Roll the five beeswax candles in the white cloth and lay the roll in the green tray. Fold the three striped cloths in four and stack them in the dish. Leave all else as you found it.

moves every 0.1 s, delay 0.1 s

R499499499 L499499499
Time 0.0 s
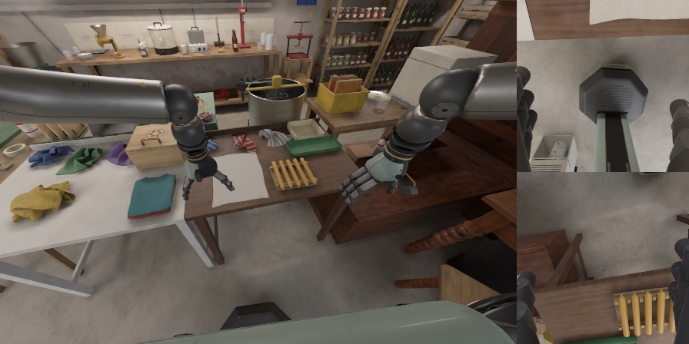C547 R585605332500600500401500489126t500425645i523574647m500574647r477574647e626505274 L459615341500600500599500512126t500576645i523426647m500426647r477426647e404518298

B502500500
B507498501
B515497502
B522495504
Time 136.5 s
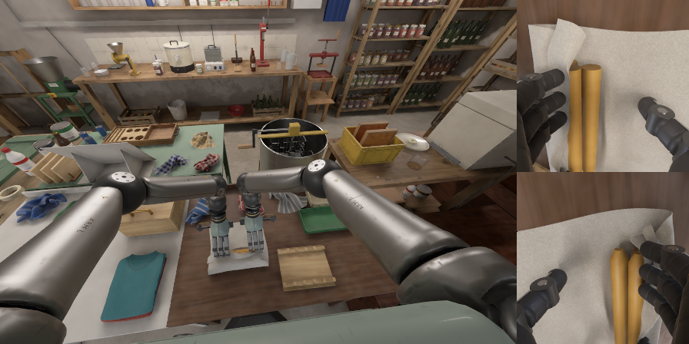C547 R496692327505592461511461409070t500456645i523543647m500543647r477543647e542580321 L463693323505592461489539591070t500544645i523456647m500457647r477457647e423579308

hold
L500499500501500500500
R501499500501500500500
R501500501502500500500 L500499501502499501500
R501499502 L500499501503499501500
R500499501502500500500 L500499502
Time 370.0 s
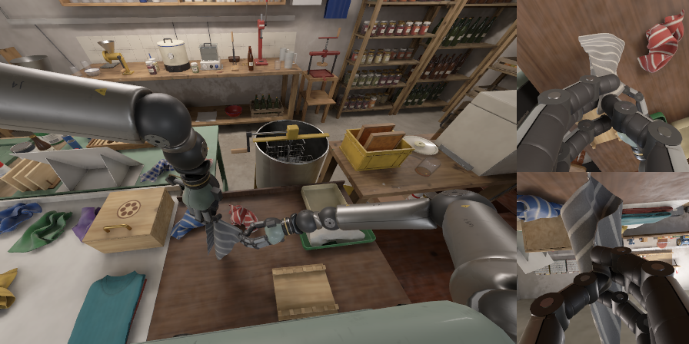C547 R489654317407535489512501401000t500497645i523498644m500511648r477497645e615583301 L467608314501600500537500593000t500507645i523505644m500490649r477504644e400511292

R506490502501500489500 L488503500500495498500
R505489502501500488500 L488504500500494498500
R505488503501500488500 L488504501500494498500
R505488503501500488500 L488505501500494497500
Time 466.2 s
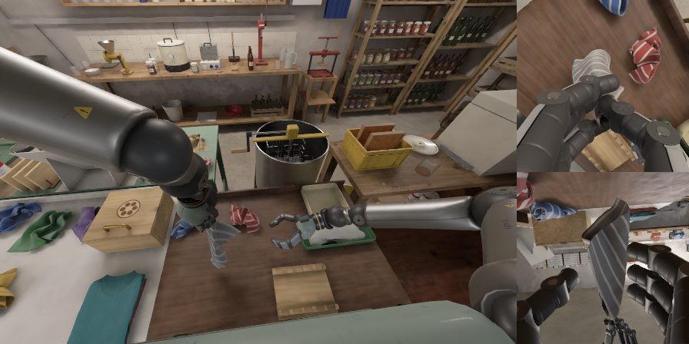C547 R515654321405528484517500401045t500468645i523530647m500530647r477530647e624574296 L465605311489597522555488582000t500504644i523506644m500491650r477504644e414492284

R483499505500496500500i500498500m500498500
R482499505500495500500t500501500i500499500m500499500
R482498505500495501500t500502500i500499500m500499500r500498500
R482498505500496501500t500501500r500499500
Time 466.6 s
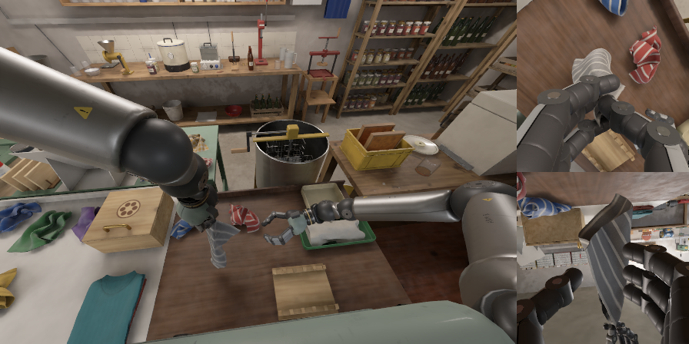C547 R507653324406527477524500403038t500471645i523527646m500527647r477527647e617576302 L465605311489597522555488583000t500504644i523506644m500491650r477504644e414492284

R483499504500496501500
R483498504500495501500
R482498505500495501500e480503515
R482498505500496501500e480503514
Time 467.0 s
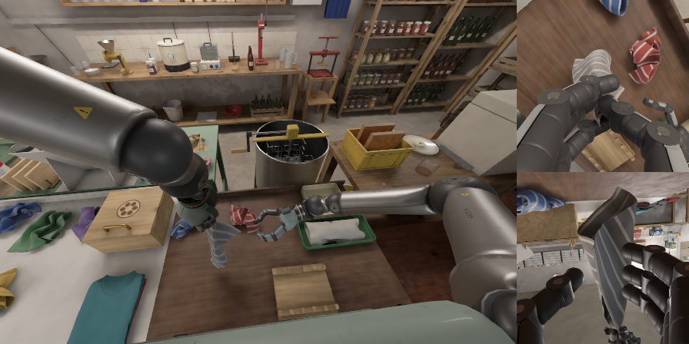C547 R500653326408525471530500405036t500472645i523526646m500526647r477526647e610578308 L465605311489597522555488583000t500504644i523506644m500491650r477504644e414492284

R482499503500497501500
R483501500500497500500
R483502496500498500500
R483503495
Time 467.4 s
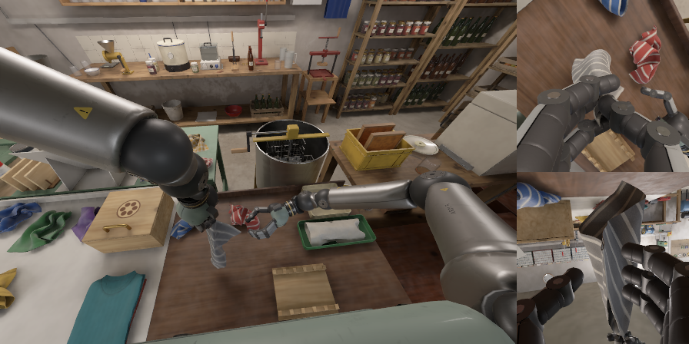C547 R492653327409524466535500406036t500472645i523526646m500526647r477526647e603580311 L465605311489597522555488583000t500504644i523506644m500491650r477504644e414492284

R483503493
R484503493
R486503493
R488503495
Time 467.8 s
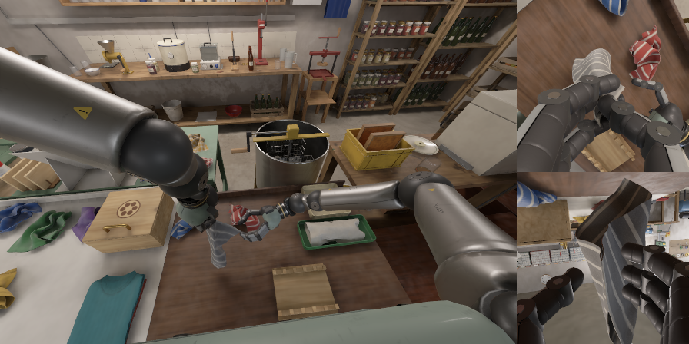C547 R485655324409524466535500407036t500472645i523526646m500526647r477526647e599583313 L465605311489597522555488582000t500504644i523506644m500491650r477504644e414492284

R490502496
R494501496
R497500497
hold
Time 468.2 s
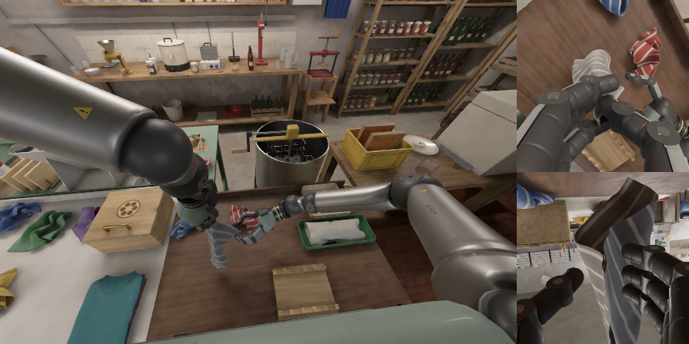C547 R482656323409524466535500406036t500472645i523526646m500526647r477526647e598584313 L465605311489597522555488583000t500504644i523506644m500491650r477504644e414492284

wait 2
Rt500502500i500499500m500498500r500498500
Rt500505500i500495500m500495500r500495500
Rr500495500
Rt500505500i500495500m500495500r500495500
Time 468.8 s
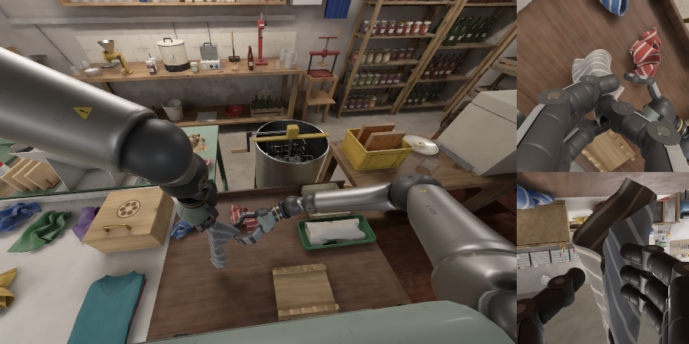C547 R482656323409524466535500406030t500475645i523523646m500522647r477522647e598584313 L465605311489597522555488583000t500504644i523506644m500491650r477504644e414492284

Rt500505500i500495500m500495500r500495500
Rt500505500i500495500m500495500r500495500
Rt500505500i500495500m500495500r500495500
Rt500505500i500495500m500495500r500495500
